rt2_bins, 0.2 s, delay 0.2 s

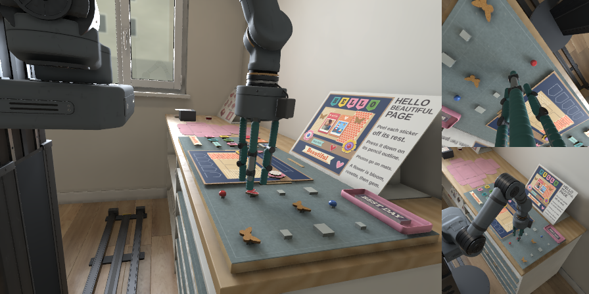R 422 -108 59, 0 0 -100, -100 1 0, 40. Base. Camera 218 -561 251, 26 93 -25, 97 -25 7

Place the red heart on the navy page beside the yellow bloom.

0 128 127 120 128 128 131 191 128 128 128
